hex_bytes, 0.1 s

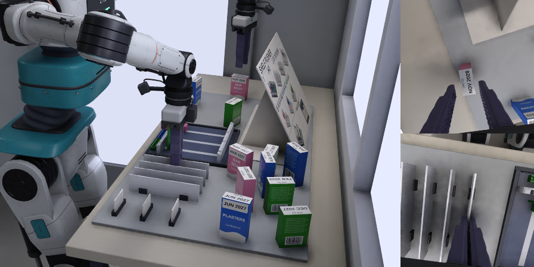R -33 588 1088, 0 100 0, 22 0 98, 2. L 170 485 1657, 0 100 0, -41 0 -91, 42. Base. Camera 632, 2 42 91, 100 -5 0

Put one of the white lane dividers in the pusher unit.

8017FF740800800800FF1800800800800800800AC1800800800
